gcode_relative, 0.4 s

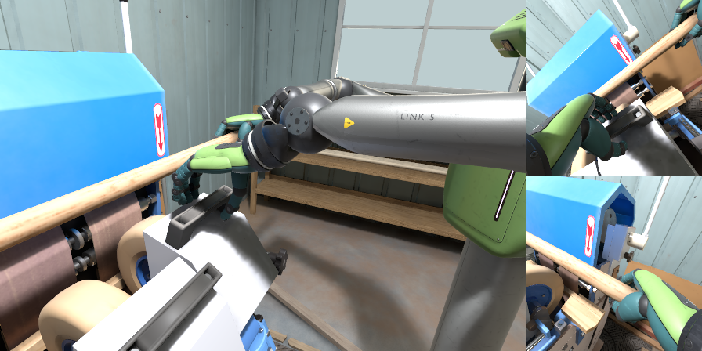R 685 -174 1180, 37 35 -86, 91 -30 27, 0, tips 19 52 119, 23 61 123, 6 34 98, -10 27 83, -21 38 101. L 714 110 1192, 26 -16 -95, -81 50 -31, 50, tips 15 -14 124, 21 -80 126, 4 -80 125, -12 -80 122, -27 -82 109. Camera 693 572 1422, -13 -92 -37, -99 13 4

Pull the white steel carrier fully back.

T1 G91 G1 X0.3 Y0.1 Z0.6
T2 G91 G1 X0.5 Y-0.2 Z-1.7 A0.0 B0.0 C0.0 S50.7
